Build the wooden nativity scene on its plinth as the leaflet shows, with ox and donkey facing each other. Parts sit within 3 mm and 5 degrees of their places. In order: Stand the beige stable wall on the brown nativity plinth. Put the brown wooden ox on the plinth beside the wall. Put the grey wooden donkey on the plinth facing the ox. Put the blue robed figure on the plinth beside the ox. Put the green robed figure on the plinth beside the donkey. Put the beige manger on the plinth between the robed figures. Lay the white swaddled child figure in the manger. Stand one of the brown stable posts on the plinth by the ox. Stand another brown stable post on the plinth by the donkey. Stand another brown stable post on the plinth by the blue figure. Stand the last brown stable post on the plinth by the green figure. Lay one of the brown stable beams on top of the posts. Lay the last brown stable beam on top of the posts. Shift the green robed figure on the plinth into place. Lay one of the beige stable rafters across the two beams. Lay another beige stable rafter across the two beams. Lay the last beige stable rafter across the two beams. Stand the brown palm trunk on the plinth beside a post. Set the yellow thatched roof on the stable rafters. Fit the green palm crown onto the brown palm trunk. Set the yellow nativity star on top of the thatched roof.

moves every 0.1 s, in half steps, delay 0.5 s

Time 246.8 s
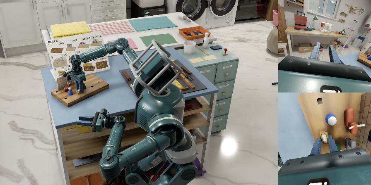C534 R402791695501600499432501573029e474719709 L420762577401499511511500599031e467763497

R524508497491550516500
R514508507490558519500
R508506517493562522500
R506506527495562522500
R509504537497560523500
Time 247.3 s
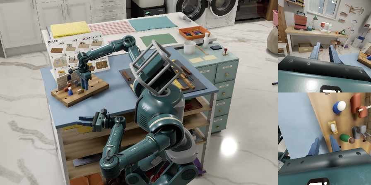C534 R413787691496600497442500581034e484717714 L420762577401499511511500599031e467763497

R513502546501560522500
R517498556503562522500
R523496564505562523500
R531494573509562521500
R540494577511562520500
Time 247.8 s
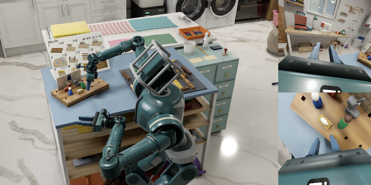C534 R416789695475597499494500600034e498720721 L420762577401499511511500599031e467763497

R551492578513562520500
R562490580514560517500
R569490574515558513500e537490489
R571490566515552511500e540512505
R557492550512540509500e533518511
